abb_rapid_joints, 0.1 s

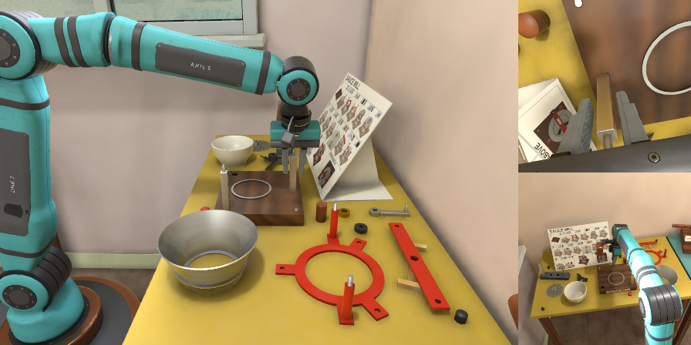R joints 54 9 95 12 76 -89, 498 -530 96, 17 10 -98, -53 85 0, 27. Base. Camera -187 -900 455, 74 51 -43, 56 -83 -2
MoveAbsJ [54.1,8.8,94.6,11.6,75.7,-88.6], vmax, fine, tool0;
g_MoveTo 27.4;
Set_base [0.0,0.0,0.0];

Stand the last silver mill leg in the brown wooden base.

MoveAbsJ [54.1,8.6,94.1,11.5,76.4,-88.5], vmax, fine, tool0;
